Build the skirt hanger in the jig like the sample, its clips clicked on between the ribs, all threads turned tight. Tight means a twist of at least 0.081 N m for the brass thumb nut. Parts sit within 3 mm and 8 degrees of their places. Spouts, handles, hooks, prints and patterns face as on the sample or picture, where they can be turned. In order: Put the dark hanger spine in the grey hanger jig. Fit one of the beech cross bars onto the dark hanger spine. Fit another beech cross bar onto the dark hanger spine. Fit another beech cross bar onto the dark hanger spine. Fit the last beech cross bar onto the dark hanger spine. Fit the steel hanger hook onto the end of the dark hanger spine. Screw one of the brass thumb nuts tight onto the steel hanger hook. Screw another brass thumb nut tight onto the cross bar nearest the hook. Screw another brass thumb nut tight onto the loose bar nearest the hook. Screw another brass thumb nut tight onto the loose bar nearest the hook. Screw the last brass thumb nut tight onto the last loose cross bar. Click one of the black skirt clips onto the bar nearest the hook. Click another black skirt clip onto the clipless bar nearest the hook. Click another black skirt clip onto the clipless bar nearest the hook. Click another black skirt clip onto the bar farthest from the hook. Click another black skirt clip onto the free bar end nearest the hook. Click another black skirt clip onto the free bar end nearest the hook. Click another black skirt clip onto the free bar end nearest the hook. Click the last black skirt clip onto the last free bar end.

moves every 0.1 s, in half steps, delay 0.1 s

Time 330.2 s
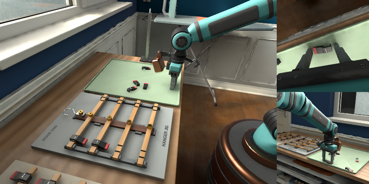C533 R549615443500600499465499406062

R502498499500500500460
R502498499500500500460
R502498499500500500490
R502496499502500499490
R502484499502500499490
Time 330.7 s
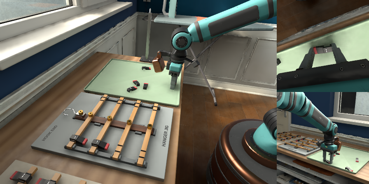C533 R549615443500600499465499406049

R501468497
R495442487501506502500
R485424471499514503500
R471426441500524500500
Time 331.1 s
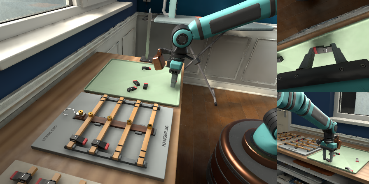C533 R549610442500600500464500407049

R456442415499532498500
R445464396499536498500
R441478389498540501500
R443488387498542501500
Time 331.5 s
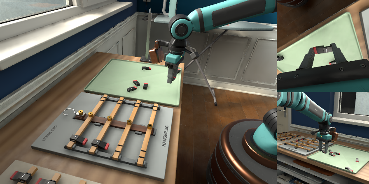C533 R542600429500600500448501415049

R445494390498544501500
R446496395498544501500
R446498397500544500500
R449498400500544500500
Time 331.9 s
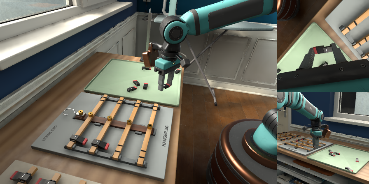C533 R530598407500600500425500434049

R449498401500544500500
R450498404499544502500
R449498403497544501500
R449498402497544501500
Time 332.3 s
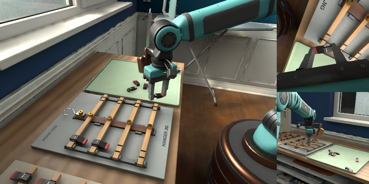C533 R522598391500600501411501454049

R450496400498544499500
R448496399500544500500
R446498396500544500500
R444498393500544502500
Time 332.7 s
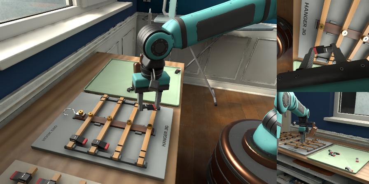C533 R512598373500600500402500480049

R442500390498542502500
R442504390498540500500
R445510394498536500500
R454520411498530500500
